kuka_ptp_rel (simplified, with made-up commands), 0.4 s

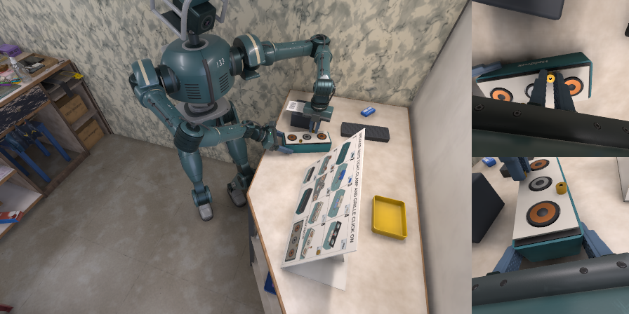R joints 81 -12 -121 97 -1 -43 -80, 329 268 18, 36 81 -46, 91 -41 0, 80. L joints 62 85 -66 122 86 -87 -11, 347 376 73, 0 -1 -100, 73 68 0, 13. Torso joints 336. Base. Camera 987 -227 830, -63 23 -74, 40 91 -6

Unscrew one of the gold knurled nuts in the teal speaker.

R: GRIP(69.9)
L: PTP_REL {A1 -1.75, A2 -0.12, A3 1.87, A4 -0.08, A5 -0.03, A6 -0.27, A7 51.07}
L: GRIP(8.4)
